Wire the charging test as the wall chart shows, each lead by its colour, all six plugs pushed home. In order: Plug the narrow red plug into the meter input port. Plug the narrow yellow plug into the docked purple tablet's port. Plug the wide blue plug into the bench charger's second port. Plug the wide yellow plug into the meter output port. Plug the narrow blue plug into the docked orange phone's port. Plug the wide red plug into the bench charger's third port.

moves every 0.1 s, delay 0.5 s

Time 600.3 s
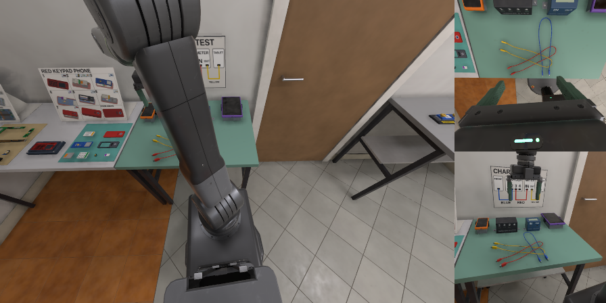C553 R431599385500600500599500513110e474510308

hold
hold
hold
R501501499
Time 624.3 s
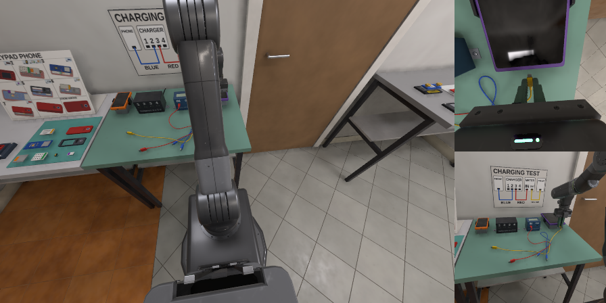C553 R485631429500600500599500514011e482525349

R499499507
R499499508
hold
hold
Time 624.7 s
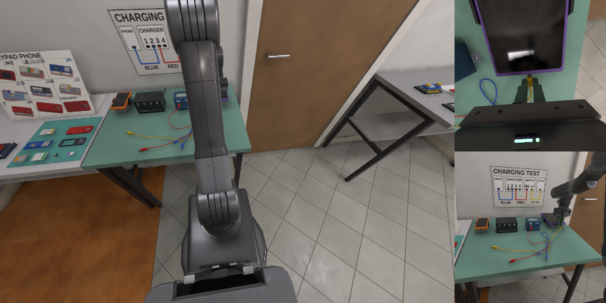C553 R485631431500600499599500514011e482527350

R500499501
R500499498
R500499497
hold
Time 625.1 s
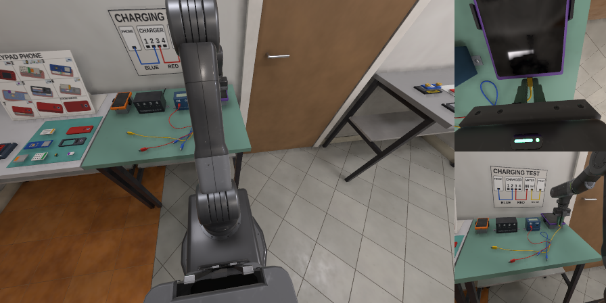C553 R485631432500600498599500514011e481528352

hold
R500499499
R500499500500500500514
R500499500500500500508
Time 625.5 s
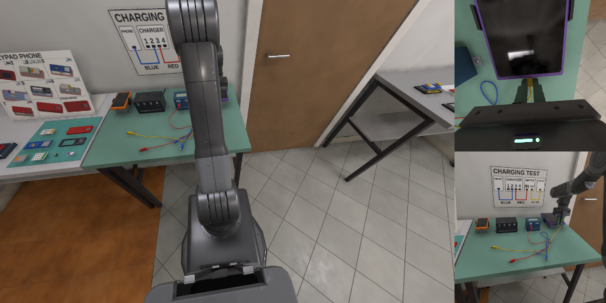C553 R485631432500600500599500514011e482527351

hold
hold
hold
hold
R500499499
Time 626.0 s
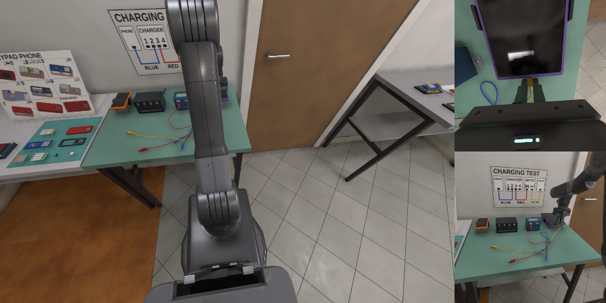C553 R485631432500600500599500514011e482527351

R500496498
R500492497
R501489491500499500500
R501486484500497500500
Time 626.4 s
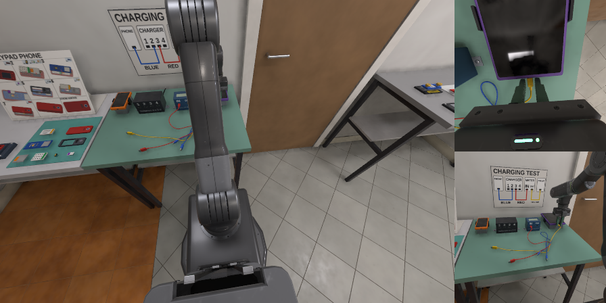C553 R485631432500600500599500514019e482527351

R498487476500491500500
R494489471500484500500
R490494468500476500500
R485498467500468500500
R482500467500463500500
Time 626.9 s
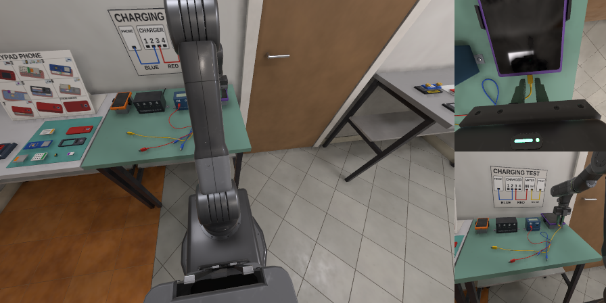C553 R485626428500600500599500516019e482524346

R481500468500461500500
R482500468500461500500
R481501468499461500500
R481501468499461500500
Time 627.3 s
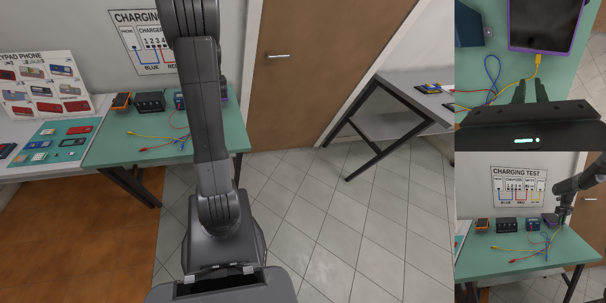C553 R481624417500600500590500543019e482518335

R481500469500460500500
R481500468500460500500
R481501468500461500500
R482501468500461500500
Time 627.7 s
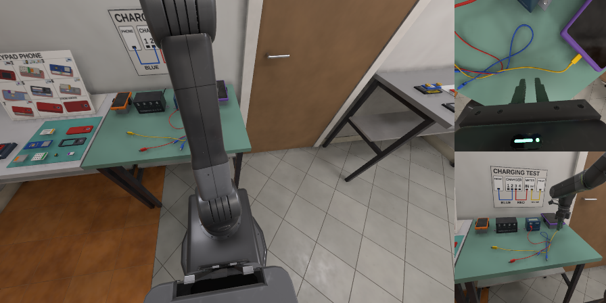C553 R473624403500600500550500587019e480514325

R482501468499461500500
R481501469499461501500
R481501469500461501500
R481501469500461500500
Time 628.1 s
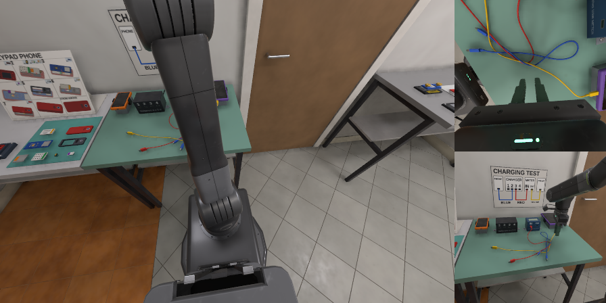C553 R463625387501600500484500599019e480511315

R482501469500461500500
R484501472499465501500
R486501476499471501500
R490500484500479500500
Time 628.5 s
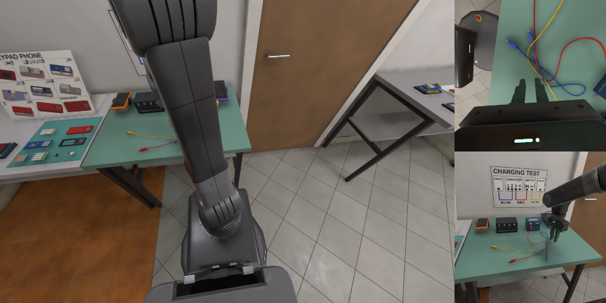C553 R455625374500600500430500572019e481509306

R494500490500487500500
R498500495499494500500
hold
hold
